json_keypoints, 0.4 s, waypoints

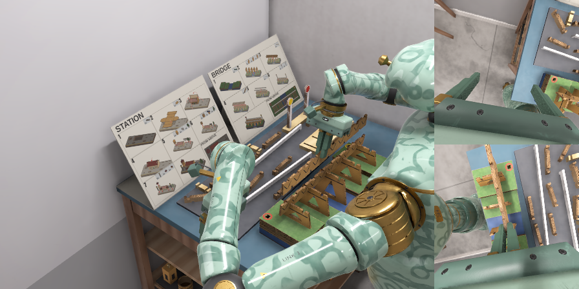R 392 -86 195, 2 25 -97, 100 -3 1, 5. L 426 300 204, 20 0 -98, -1 -100 0, 110. Base. Camera -144 908 1037, 55 -59 -59, -75 -66 -5
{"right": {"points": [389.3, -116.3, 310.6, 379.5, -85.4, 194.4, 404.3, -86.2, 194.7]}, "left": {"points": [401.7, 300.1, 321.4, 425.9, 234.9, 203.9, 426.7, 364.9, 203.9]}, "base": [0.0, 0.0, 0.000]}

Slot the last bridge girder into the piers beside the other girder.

{"right": {"points": [341.6, -108.6, 282.0, 333.7, -77.0, 166.0, 353.6, -77.8, 166.2]}, "left": {"points": [402.0, 300.0, 321.1, 426.2, 234.9, 203.6, 426.9, 364.9, 203.7]}, "base": [0.2, 0.0, 0.000]}
